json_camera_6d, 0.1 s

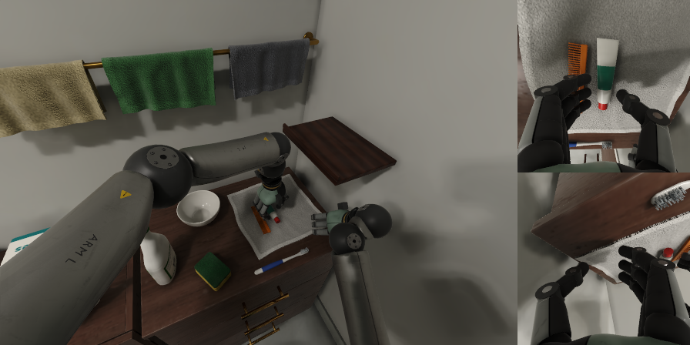R 225 175 708, -16 27 95, -99 -3 -16, 45, tips 0 -32 145, 23 30 147, 0 30 146, -23 30 147. L 47 131 765, 5 66 75, 89 -37 27, 37, tips 0 29 145, 23 -27 146, 0 -26 146, -23 -27 147. Base. Head -8 42. Camera 657, 0 -74 -67
{"right": {"position": [0.225, 0.175, 0.708], "rotation": [0.017, 0.962, -0.274, -0.987, -0.028, -0.160], "gripper": 0.045, "thumb": [0.000, -0.032, 0.145], "index": [0.023, 0.030, 0.147], "middle": [0.000, 0.030, 0.146], "ring": [-0.023, 0.030, 0.147]}, "left": {"position": [0.047, 0.131, 0.765], "rotation": [-0.453, -0.657, 0.602, 0.890, -0.370, 0.267], "gripper": 0.037, "thumb": [0.000, 0.029, 0.145], "index": [0.023, -0.027, 0.146], "middle": [0.000, -0.026, 0.146], "ring": [-0.023, -0.027, 0.147]}, "base": [0.000, 0.000, 0.000], "head": [-0.140, 0.732]}

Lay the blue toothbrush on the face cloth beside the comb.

{"right": {"position": [0.224, 0.175, 0.708], "rotation": [0.017, 0.962, -0.274, -0.987, -0.028, -0.160], "gripper": 0.044, "thumb": [0.000, -0.032, 0.145], "index": [0.023, 0.030, 0.147], "middle": [0.000, 0.031, 0.147], "ring": [-0.023, 0.030, 0.147]}, "left": {"position": [0.047, 0.124, 0.744], "rotation": [-0.543, -0.614, 0.573, 0.837, -0.449, 0.313], "gripper": 0.038, "thumb": [0.000, 0.029, 0.145], "index": [0.023, -0.027, 0.146], "middle": [0.000, -0.026, 0.146], "ring": [-0.023, -0.027, 0.147]}, "base": [0.000, 0.000, 0.000], "head": [-0.139, 0.732]}
